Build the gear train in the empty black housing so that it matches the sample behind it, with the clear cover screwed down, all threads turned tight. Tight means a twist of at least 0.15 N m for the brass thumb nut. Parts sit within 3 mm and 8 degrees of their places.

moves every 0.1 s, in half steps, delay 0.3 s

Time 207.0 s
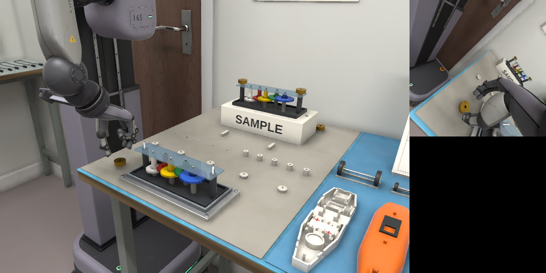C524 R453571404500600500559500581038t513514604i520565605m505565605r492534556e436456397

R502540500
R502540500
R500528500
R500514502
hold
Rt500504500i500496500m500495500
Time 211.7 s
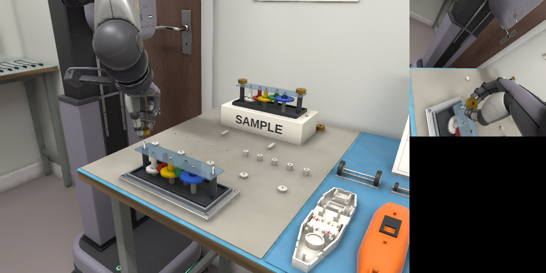C524 R470557394501600503516497599018t513523604i520554605m505553605r492536547e460453410

R502520502
R502518502
R500514502500500502500
R500510502
hold
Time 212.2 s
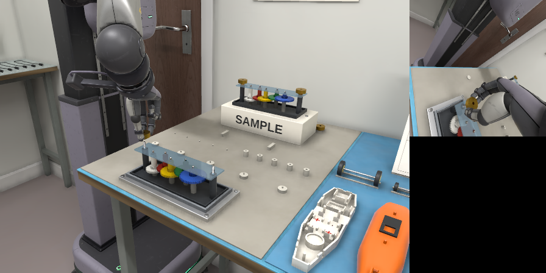C524 R470559394500600502517498599018t513523604i520554605m505553606r492536547e461454410

hold
hold
R500502502
R500504502
R500508502
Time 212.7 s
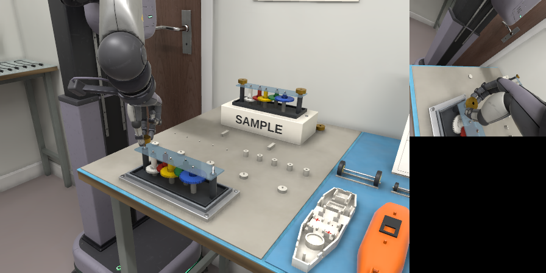C524 R470561394499600502517498599018t513523604i520554605m505553606r492536547e462456409

R500508502500504500500
R500506502500526500500
R500502502498556500500
R500500500498590500500i499493498
R500500500500616500500t500513497e433468477
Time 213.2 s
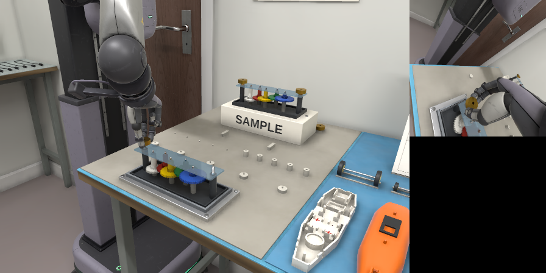C524 R470562394499600502517498599018t513523604i520555605m505553606r492536547e462457409

R500500500500630500500t501512497
R500498500500634500500t501514496
R500498500500628500500i499492497m500493497
R500498498500618500500t501516495e396472482
R500498500502610500500m500493497
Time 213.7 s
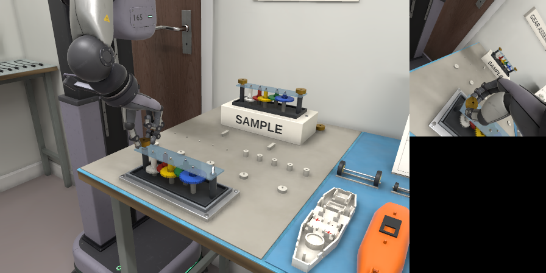C524 R470563394500600501572499570018t513523604i520554605m505553605r492536547e452452405

R500498502502602500500t501517495
R499500504502600500500
R500500502502606500500
R500500502500620502500
R498500500498630502500
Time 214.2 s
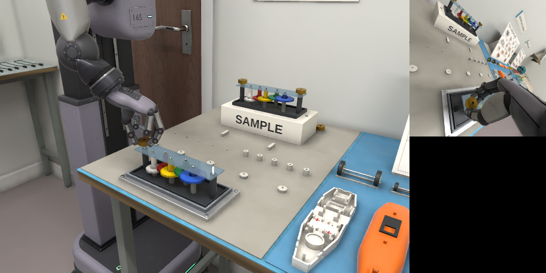C524 R469563394502600501600498491017t513523604i520554605m505552605r492536547e435447402

R498500500497636504500
R498500500498638502500
R498498502498636502500
R498498502496630501500t504517495e594504594
R499500504498620500500
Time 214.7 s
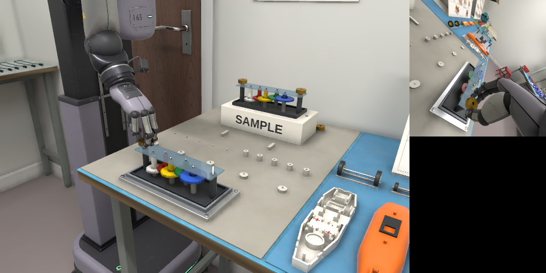C524 R469563394502600501558500419017t511523604i520553605m505552605r492536547e453445411

R503500505496612497500e544510547
R506500503498614498500e494512478
R504500503498624498500e464518432
R502500502502634500500
R502500502504638501500
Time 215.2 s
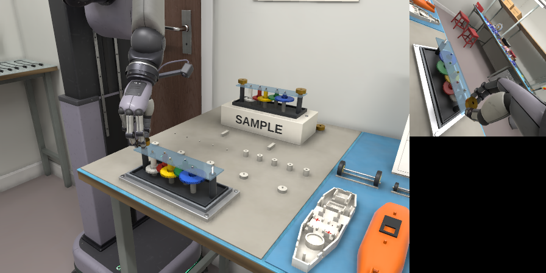C524 R469563394500600498471499404017t513523604i520554605m505552605r492536547e470446428

R503500505504626501500
R502500502502606500500
R502498502500572502500
R500498500500540502500
hold
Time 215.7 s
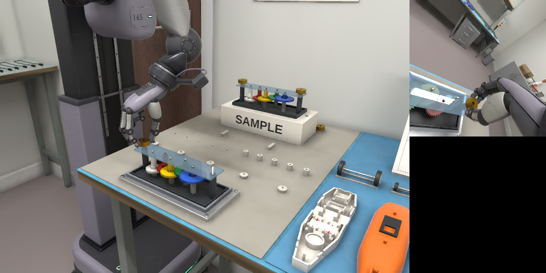C524 R469563395500600498406499465017t512523604i520554605m505553605r492536547e463451413

hold
hold
R500498500500500498500t503514496m500494498
R500498498t501506498i499497499m500498499
R498496498502500498500t500499500i500501500m500501500
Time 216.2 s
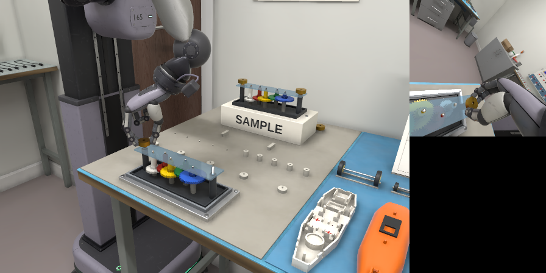C524 R469563395499600499400499496017t512523604i520554605m505553605r492536547e460455409

R499496496502496498500t500498500i500502500m500502500
R500496498500474498500t500497500i500503500m500503500e506490513
R500498498500444500500t500496500i500504500m500504500
R502498500500410500500t501496500m500506499r500499503
R502498502500384500500t501498500m500506499r500498505e532464557
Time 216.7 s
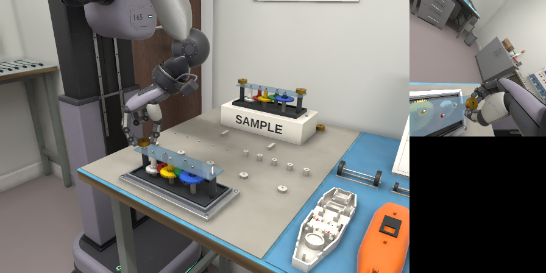C524 R469563394500600500400500496021t512521604i520556605m505554606r492536547e459454408

R502498502500368500500i500501500m500503500r500498506
R501498504498364500500i500501500r500499505
R501498506500370502500r500500504e544476578
R498498508502380502500
R498498508502382502500
